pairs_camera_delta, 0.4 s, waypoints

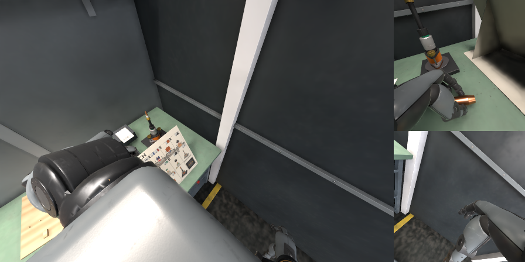R 305 458 542, -1 62 79, 64 -60 47, 96, tips 17 -13 122, 29 106 123, 6 107 125, -18 107 121. L -384 190 834, 26 83 49, -67 52 -53, 9, tips 17 -28 124, 25 -62 124, 6 -45 65, -13 -42 57. Base. Head 40 52. Camera 1593, 0 -62 -78

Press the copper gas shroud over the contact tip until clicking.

R: position x=+0 y=+0 z=+0 rotation rx=+0.1 ry=+0.0 rz=+0.0 thumb thumb_x=+0 thumb_y=+0 thumb_z=+0 index index_x=+0 index_y=+0 index_z=+0 middle middle_x=+0 middle_y=+0 middle_z=+0 ring ring_x=+0 ring_y=+0 ring_z=+0 | L: position x=-13 y=+13 z=-10 rotation rx=+0.2 ry=+11.4 rz=+15.1 grip=-9 thumb thumb_x=+1 thumb_y=-6 thumb_z=-1 index index_x=-1 index_y=+6 index_z=-2 middle middle_x=+0 middle_y=+0 middle_z=+0 ring ring_x=+0 ring_y=+0 ring_z=+0 | base forward=+0 left=+0 turn_left=+0.0
